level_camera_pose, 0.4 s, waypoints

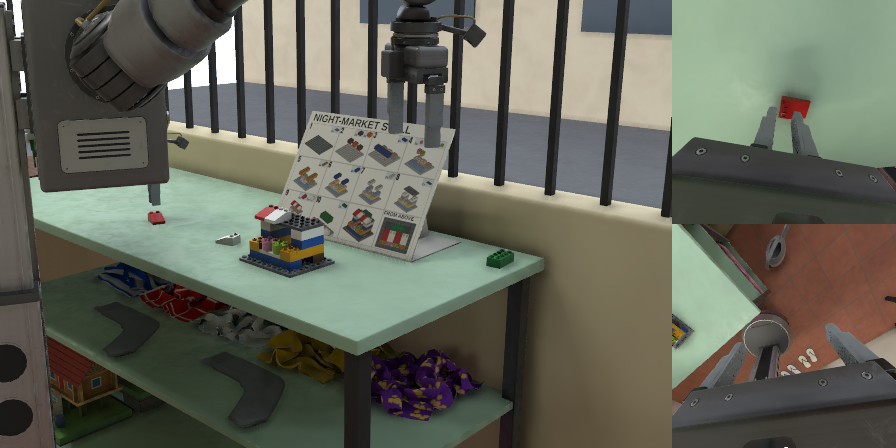R 109 197 1163, 0 100 0, 34 0 -94, 110. L -450 506 1995, 0 100 0, 41 0 -91, 22. Base. Camera 560, 0 27 96, 100 0 0
R527549541500600500534500406110 L387626749500600500541500409022 B500500500

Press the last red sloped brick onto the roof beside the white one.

L387632748500600500545500411022
